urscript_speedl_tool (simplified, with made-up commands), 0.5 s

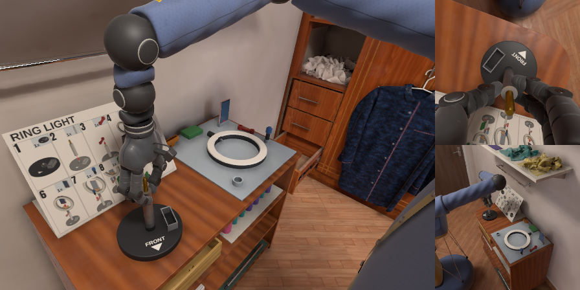R -144 460 456, 0 100 1, -44 1 -90, 13, tips 0 -19 176, 15 16 177, -15 19 177. Base. Camera 617, 4 56 83, 100 -7 0

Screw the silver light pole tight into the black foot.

speedl(in_tool([0.004, 0.001, 0.001, 0.00, 0.00, 1.81]), a=5)
rq_move(255)
set_thumb([0.000, 0.000, 0.000])
set_index([0.000, 0.000, 0.000])
set_middle([0.000, 0.000, 0.000])
set_base([0.000, 0.000, 0.000])
